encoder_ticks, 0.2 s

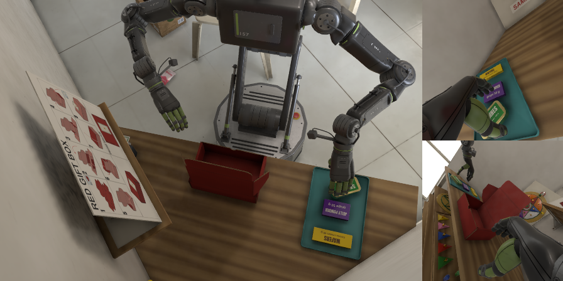R joints -6 62 2 127 82 -45 -27, 408 -228 978, 33 24 -91, 56 73 39, 79, tips 15 0 125, 21 94 125, 4 94 126, -12 95 121, -28 95 107. L joints 30 60 -30 112 40 -75 46, 495 347 933, 2 0 -100, -98 -19 -2, 80, tips 15 1 124, 21 -94 126, 4 -94 125, -13 -95 122, -28 -96 107. Torso joints 451. Base. Camera 1005 185 2315, -37 -19 -91, -25 96 -9
1979,2752,2073,3497,2986,1540,1746,79,15,0,125,21,94,125,4,94,126,-12,95,121,-28,95,107,2384,2736,1707,3322,2508,1200,2575,80,15,1,124,21,-94,126,4,-94,125,-13,-95,122,-28,-96,107,451,0,0,2048

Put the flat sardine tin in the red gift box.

1978,2752,2073,3497,2986,1540,1746,79,15,0,125,21,95,125,4,93,126,-12,95,121,-28,95,107,2368,2730,1712,3313,2453,1160,2659,80,15,1,124,21,-94,126,4,-94,125,-13,-95,122,-28,-96,107,451,0,0,2048
